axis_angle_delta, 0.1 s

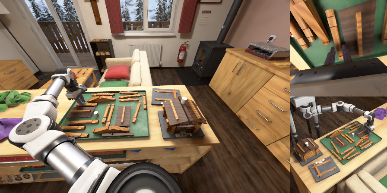R 744 439 38, -1 0 -100, -100 2 1, 23. Base. Camera 254 -1 529, 74 -1 -67, -2 -100 0

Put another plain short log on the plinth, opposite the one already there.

position: 0.0 0.0 -1.4; rotation: 0.56 -0.82 0.16 0.1
base: 0.0 0.0 0.0
